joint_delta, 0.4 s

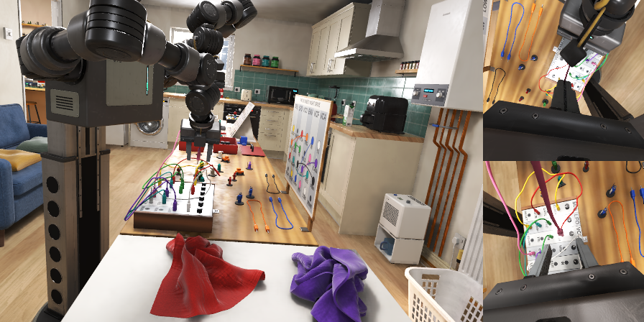R joints 101 21 -105 112 -49 20 66, 417 -21 985, -26 43 -87, 86 50 0, 47. L joints 131 9 -102 122 -61 26 -23, 391 37 1117, 6 -6 -100, -76 -65 -1, 2. Torso joints 740. Base. Camera 908 -865 1215, -37 90 -23, 91 40 10

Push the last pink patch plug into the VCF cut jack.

R496468511503502487535483 L500499500500500500500498 B500500500
